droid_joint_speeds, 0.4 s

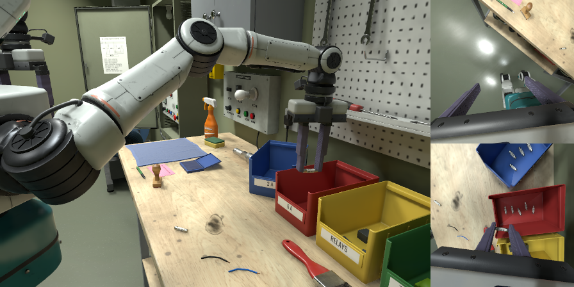R joints 122 14 127 50 39 84 102, 512 -543 172, 0 4 -100, 48 -88 -3, 37. L joints 126 41 -81 115 -50 106 -98, 301 150 294, 0 0 -100, 0 -100 0, 128. Torso joints 386. Camera -202 -572 442, 89 35 -29, 37 -93 -1

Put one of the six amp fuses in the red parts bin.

[-0.19, 0.19, 0.03, -0.37, -0.04, 0.03, 0.02, 0.76, 0.00, 0.00, 0.00, 0.00, 0.00, 0.00, 0.00, 0.00, 0.001]
